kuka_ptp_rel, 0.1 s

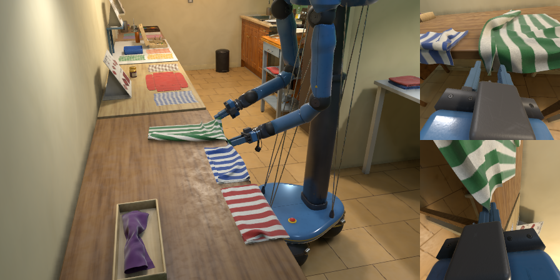R joints -20 -24 101 -49 -23 -34, 451 -154 824, 89 0 -46, 46 0 89, 5. L joints -52 -12 68 -98 -58 108, 425 80 773, 97 13 -19, 7 -96 -25, 40. Torso joints 720. Base. Camera 846 1639 1540, -18 -89 -42, -98 20 -2

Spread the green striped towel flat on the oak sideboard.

R: PTP_REL {A1 0.05, A2 0.02, A3 -0.03, A4 0.07, A5 0.03, A6 -0.08}
R: GRIP(0.1)
